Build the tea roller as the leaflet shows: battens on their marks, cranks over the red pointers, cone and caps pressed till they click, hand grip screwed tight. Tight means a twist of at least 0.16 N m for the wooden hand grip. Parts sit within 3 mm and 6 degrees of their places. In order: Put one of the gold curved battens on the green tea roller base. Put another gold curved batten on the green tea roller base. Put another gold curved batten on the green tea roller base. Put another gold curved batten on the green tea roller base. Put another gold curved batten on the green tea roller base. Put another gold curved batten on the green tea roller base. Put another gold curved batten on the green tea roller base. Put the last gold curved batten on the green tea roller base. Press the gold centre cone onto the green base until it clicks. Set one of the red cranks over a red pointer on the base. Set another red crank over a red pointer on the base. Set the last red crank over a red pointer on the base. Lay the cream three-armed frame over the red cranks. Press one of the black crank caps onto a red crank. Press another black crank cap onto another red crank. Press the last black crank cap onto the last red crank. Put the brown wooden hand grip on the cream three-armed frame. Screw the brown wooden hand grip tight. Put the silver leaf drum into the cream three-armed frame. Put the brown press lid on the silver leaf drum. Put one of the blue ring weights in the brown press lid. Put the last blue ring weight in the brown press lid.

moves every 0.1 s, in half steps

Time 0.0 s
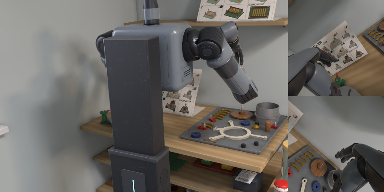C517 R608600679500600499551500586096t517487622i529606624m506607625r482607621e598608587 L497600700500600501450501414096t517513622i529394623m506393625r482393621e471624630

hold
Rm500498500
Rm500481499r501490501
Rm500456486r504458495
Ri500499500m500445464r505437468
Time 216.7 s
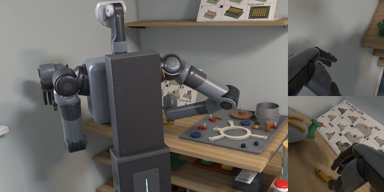C517 R525677707504595531509468594022t517528623i525566625m506566624r487540567e585620606 L378630656499600501534501406096t517513622i529394623m506393625r482393621e414654591

R506494508473514505500
R507496510473516505500
R507496510473516505500
R506494508473514505500
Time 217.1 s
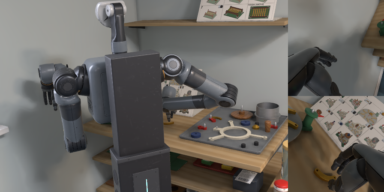C517 R527676708502599511521489597022t517528623i525566625m506566624r487540567e585620614 L378630656499600501534501406096t517513622i529394623m506393625r482393621e414654591

R504494507477512503500
R503496505483510502500
R504498503490506503500
hold
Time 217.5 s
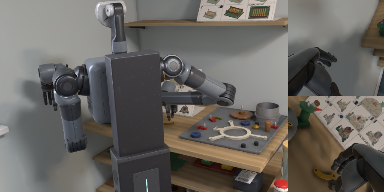C517 R527675708500600500527500596022t517528623i525566625m506566624r487540567e584620619 L378630656499600501534501406096t517513622i529394623m506393625r482393621e414654591

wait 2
Rt500499500i500502500m500499500
Rt500490502i501512502m500493496
Rt500476502i502525502m500482479
Rt500466499i503530500m500480463
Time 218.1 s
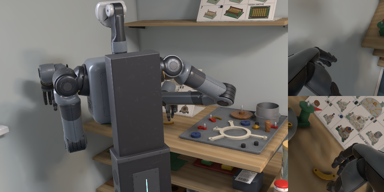C517 R527675708500600500527500596033t516518625i526578627m506557617r487540567e584620619 L378630656499600501534501406096t517513622i529394623m506393625r482393621e414654591

Rt501470497i503527497m500486462
Rt501480496m500495475
Rt500491498
Rm500500495
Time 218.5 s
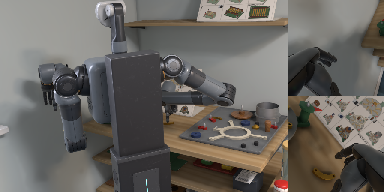C517 R527675708500600500527500596069t517488622i529605624m506543579r487540567e584620619 L378630656499600501534501406096t517513622i529394623m506393625r482393621e414653591

Rm500501496
hold
R498504501t500505501i500495501
R498512501499504498500t500510502i499489501
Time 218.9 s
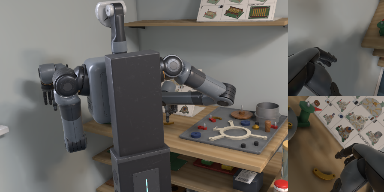C517 R527676708500600500527500596069t517488622i529604624m506544575r487540567e584621619 L378630656499600501534501406096t517513622i529394623m506393625r482393621e414653591

R498518501500506500500t500510501i499488500
R498522501500504500500t500511500i499488497e496506505
R498518501t500511494i499488490
Rt500512489i499487485
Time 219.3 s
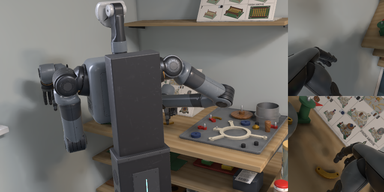C517 R527680709500600500530500595046t517503623i527586621m506544575r487540567e583622620 L378630656499600501534501406096t517513622i529394623m506393625r482393621e414654591

Rt500512485i499490487
Rt500511489i499490494
Rt500511494i499490498
Rt500510498i499495500
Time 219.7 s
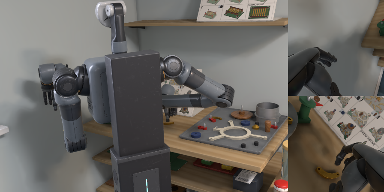C517 R527680709500600500530500595024t517518608i526572609m506544575r487540567e583622620 L378630656499600501534501406096t517513622i529394623m506393625r482393621e414654591

Rt500504499i499495499
Rt500501500i500496500
Rt500501500
Rt500502500
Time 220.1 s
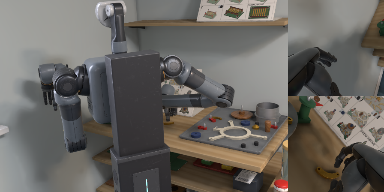C517 R527680709500600500530500595016t517523608i526566609m506544575r487540567e583622620 L378630656499600501534501406096t517513622i529394623m506393625r482393621e414654591

R498506501t500504500
R493518504t500501499i500499499
R493526504t501503499i500496499m500500498r500500498
R496528502t500499500i500499500m500499500r500499500
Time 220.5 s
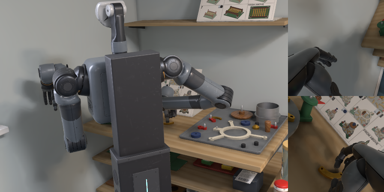C517 R526683709500600500530500596012t517526607i526564608m506544575r487540566e581624620 L378630656499600501534501406096t517513622i529394623m506393625r482393621e414654591

R498526501t500502500i500499500m500500499r500500499
R499520498i500503501m500500501r500500501
R500512500t500501500
R500506500
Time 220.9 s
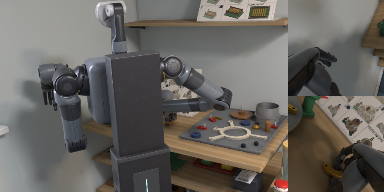C517 R525688709500600500530500596011t518527607i526565609m506544575r487540566e580626620 L378630656499600501534501406096t517513622i529394623m506393625r482393621e414654591

hold
hold
R500504500
R500506500
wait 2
R503504501
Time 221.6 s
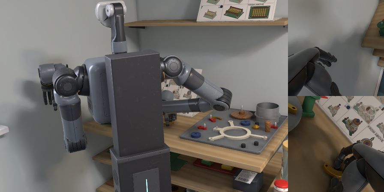C517 R525688709500600500530500596011t518527607i526565608m506544575r487540567e580626620 L378630656499600501534501406096t517513622i529394623m506393625r482393621e414654591

Rt500502501i500498501
R503504501500500500500t500505501i500496501
Ri500496500
Rt500503500i500495500
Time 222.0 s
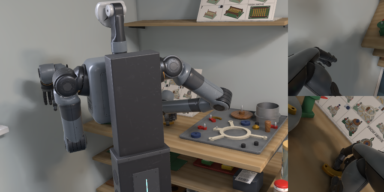C517 R526688710500600501529499596006t518531608i525562609m506544575r487540567e580626620 L378630656500600501534501406096t517513622i529394623m506393625r482393621e414654591

R502502499i500495500
R503496501t500501500i500495500
R501488502t499502500i499495500
R500482500t500499500i500499500
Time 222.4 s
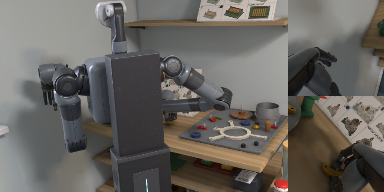C517 R526687710500600500530500596002t517532608i525557609m506544575r487540567e580626620 L378630656499600501534501406096t517513622i529394623m506393625r482393621e414654591

R499480498t500502498i500498498m500500499r500500499
R499486498t501504497i500497497m500500497r500500497
R500496500t501504498
Rt500504499i499497499m500500497r500500497
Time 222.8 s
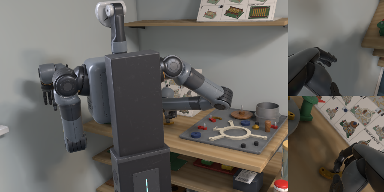C517 R526684710500600500530500596000t518534606i525554607m506544572r487540564e581625620 L378630656499600501534501406096t517513622i529394623m506393625r482393621e414654591

Rt499500502i500500502m500500503r500500502
Rt499503502i500498502m500500503r500500503
Rt500503502i500497502
R500500500500498500500t500498500i500506500
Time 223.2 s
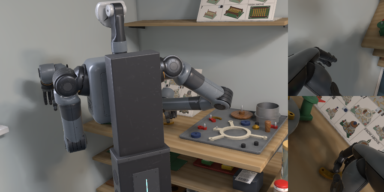C517 R526684710500600500530500596000t517537608i524552609m506544575r487540566e581625620 L378630656499600501534501406096t517513622i529394623m506393625r482393621e414654591

R497500499500490500500t500491500i501513500
R499500498500482500500t500489501i501513500
Rt500493500e513482503
R500502500500496500500
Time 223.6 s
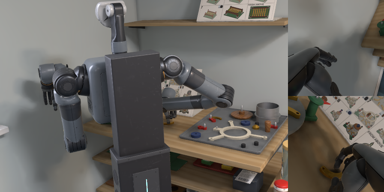C517 R526684709500600500521500598010t517528608i526565609m506544575r487540567e583622620 L378630656499600501534501406096t517513622i529394623m506393625r482393621e414654591

R498510501
R500518500
R499518498
R500514500
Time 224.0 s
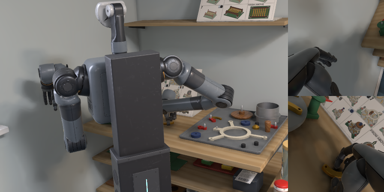C517 R526687709501600500521500598011t517527607i526565609m506544575r487540567e582623620 L378630656500600501534501406096t517513622i529394623m506393625r482393621e414654591

R500508500
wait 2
Rt500502500i500498500
Rt500505500i500496500
hold
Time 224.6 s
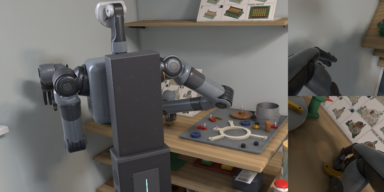C517 R525688710500600501521499598008t517529607i525563608m506544575r487540567e582623620 L378630656499600501534501406096t517513622i529394623m506393625r482393621e414654591

Ri500496501
Ri500496501
Ri500496501
Rt500502500i500495500
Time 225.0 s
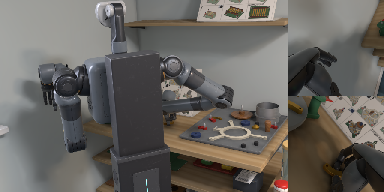C517 R525688710500600501521499598003t517532607i525558609m506544575r487540567e582623620 L378630656499600501534501406096t517513622i529394623m506393625r482393621e414654591

Rt500503500i500495500
Rt500500499i500499499
Rt501503499i500498498m500500498r500500498
Rt501505498i500496497m500500497r500500497
hold
